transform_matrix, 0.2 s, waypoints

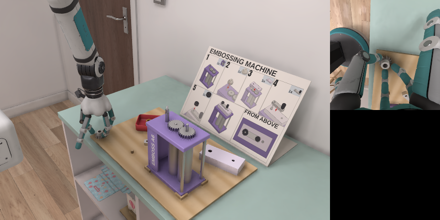R 515 281 34, 0 0 -100, 66 -75 0, 33, tips 0 -25 147, 113 -37 129, 15 20 147, -15 20 147, -113 -37 129. Base. Camera 74 -512 653, 60 61 -52, 72 -69 1
matrix: 0.755 0.656 0.000 0.515 0.656 -0.755 0.003 0.281 0.002 -0.002 -1.000 0.034; gripper: 0.033; thumb: 0.000 -0.025 0.147; index: 0.113 -0.037 0.129; middle: 0.015 0.020 0.147; ring: -0.015 0.020 0.147; little: -0.113 -0.037 0.129
base: 0.000 0.000 0.000

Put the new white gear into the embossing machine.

matrix: 0.755 0.656 0.001 0.515 0.656 -0.755 0.003 0.281 0.002 -0.002 -1.000 0.034; gripper: 0.025; thumb: 0.000 -0.019 0.147; middle: 0.012 0.015 0.147; ring: -0.012 0.016 0.147; little: -0.112 -0.037 0.129
